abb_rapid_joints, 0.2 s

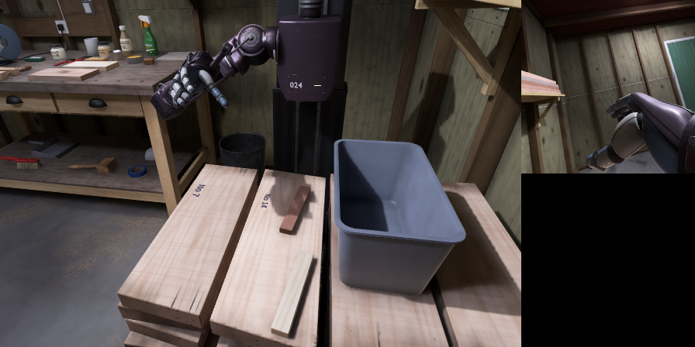R joints 33 55 -20 136 18 -54 102, 517 -156 1082, 66 66 -36, 73 -48 48, 70, tips 12 -2 104, 18 81 106, 3 81 105, -10 81 102, -24 81 89. Torso joints 586. Camera 1044 52 1262, -83 -18 -53, -19 98 -3
MoveAbsJ [33.0,54.9,-20.5,136.3,17.7,-54.3,102.2], vmax, fine, tool0;
g_MoveTo 69.6;
Set_thumb [12.5,-1.6,104.4];
Set_index [17.7,80.5,105.5];
Set_middle [3.4,80.6,105.2];
Set_ring [-10.5,80.9,102.2];
Set_little [-23.7,81.2,89.3];
Set_torso [586.1];

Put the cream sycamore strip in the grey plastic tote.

MoveAbsJ [36.1,54.8,-27.3,132.8,14.7,-49.6,95.1], vmax, fine, tool0;
Set_thumb [12.6,-1.9,104.4];
Set_index [17.6,80.2,105.8];
Set_middle [3.4,80.1,105.2];
Set_ring [-10.5,80.8,102.3];
